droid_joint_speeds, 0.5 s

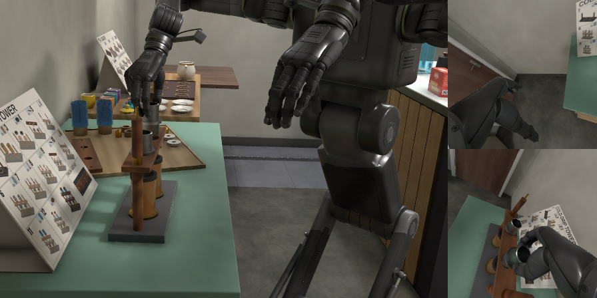R joints 106 72 -116 121 66 -46 38, 431 -270 242, 0 0 -100, 93 36 0, 35, tips 15 20 124, 24 70 125, 6 70 125, -10 43 55, -22 42 51. L joints 114 49 -109 109 71 -66 66, 512 199 344, 0 0 -100, -100 0 0, 96, tips 15 12 123, 21 -106 124, 4 -106 125, -13 -107 122, -28 -104 102. Torso joints 377. Base. Camera 1139 632 528, -70 -65 -31, -69 72 4

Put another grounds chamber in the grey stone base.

[-0.06, 0.00, -0.01, 0.00, -0.10, 0.04, 0.05, 0.80, 0.000, 0.000, 0.000, 0.000, 0.000, 0.000, 0.000, 0.000, 0.000, 0.000, 0.000, 0.000, 0.000, 0.000, 0.000, 0.00, 0.00, 0.00, 0.00, 0.00, 0.00, 0.00, 0.00, 0.000, 0.000, 0.000, 0.000, 0.000, 0.000, 0.000, 0.000, 0.000, 0.000, 0.000, 0.000, 0.000, 0.000, 0.000, 0.000, 0.000, 0.000, 0.000]
